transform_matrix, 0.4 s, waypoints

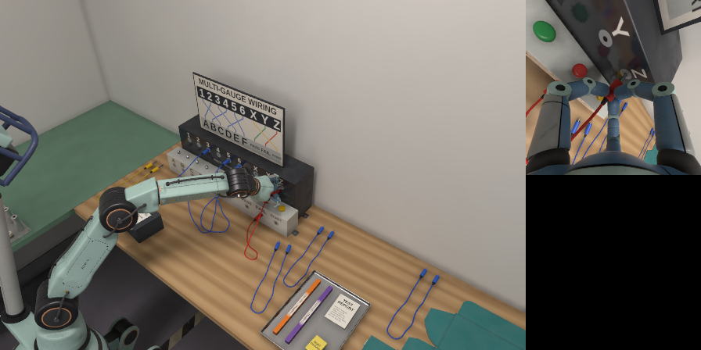R 703 -280 157, 73 -2 -68, 32 -87 37, 11, tips 0 -15 132, 9 5 129, -13 8 132. Base. Camera -168 -976 1186, 58 50 -65, 64 -77 -3
matrix: 0.602 0.323 0.731 0.703 0.489 -0.872 -0.018 -0.280 0.632 0.368 -0.682 0.157; gripper: 0.011; thumb: 0.000 -0.015 0.132; index: 0.009 0.005 0.129; middle: -0.013 0.008 0.132
base: 0.000 0.000 0.000

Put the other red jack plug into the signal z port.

matrix: 0.569 0.284 0.772 0.711 0.477 -0.878 -0.028 -0.281 0.670 0.385 -0.635 0.159; gripper: 0.000; thumb: 0.000 -0.008 0.127; index: 0.007 0.004 0.127; middle: -0.006 0.000 0.126
